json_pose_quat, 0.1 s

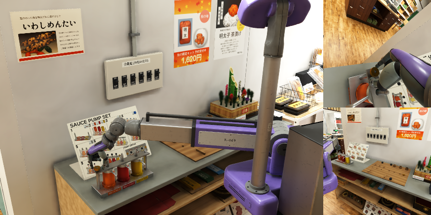R 434 690 144, 0 -2 -100, 49 87 -2, 16, tips 15 22 122, 16 72 123, 7 35 84, -8 30 73, -18 31 65. Base. Camera -859 899 925, 86 -35 -36, -38 -92 0
{"arm": {"position": [0.434, 0.690, 0.144], "rotation": [0.004, 0.251, 0.968, -0.009], "gripper": 0.016, "thumb": [0.015, 0.022, 0.122], "index": [0.016, 0.072, 0.123], "middle": [0.007, 0.035, 0.084], "ring": [-0.008, 0.030, 0.073], "little": [-0.018, 0.031, 0.065]}, "base": [0.000, 0.000, 0.000]}

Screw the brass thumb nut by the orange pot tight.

{"arm": {"position": [0.435, 0.691, 0.144], "rotation": [-0.002, 0.015, 1.000, -0.004], "thumb": [0.015, 0.023, 0.122], "index": [0.015, 0.072, 0.123], "middle": [0.006, 0.036, 0.086], "ring": [-0.008, 0.031, 0.076], "little": [-0.018, 0.032, 0.067]}}
